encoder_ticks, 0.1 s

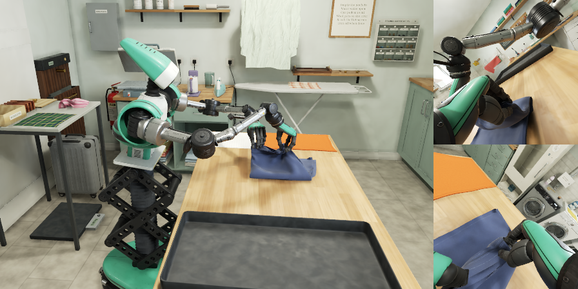R joints 87 21 -58 67 57 -78 21, 676 -78 263, -6 2 -100, 95 31 -5, 2, tips 16 33 124, 21 50 126, 4 50 125, -12 47 121, -28 50 110. L joints 76 35 -66 93 110 -40 -41, 539 -65 260, 12 -52 -85, -17 83 -53, 2, tips 12 -30 124, 21 -48 125, 2 -48 126, -12 -48 121, -28 -49 109. Torso joints 220. Base. Camera 511 -1627 879, -9 93 -37, 100 9 0
3033,2287,1393,2815,2697,1164,2289,2,16,33,124,21,50,126,4,50,125,-12,47,121,-28,50,110,2918,2447,1295,3109,3299,1588,1586,2,12,-30,124,21,-48,125,2,-48,126,-12,-48,121,-28,-49,109,220,0,0,2048

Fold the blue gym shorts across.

3028,2263,1379,2806,2673,1177,2304,0,19,66,110,19,30,116,5,40,120,-12,48,121,-28,49,110,2892,2470,1309,3113,3311,1583,1555,0,19,-63,110,19,-30,116,5,-38,121,-12,-47,121,-28,-49,109,220,0,0,2048
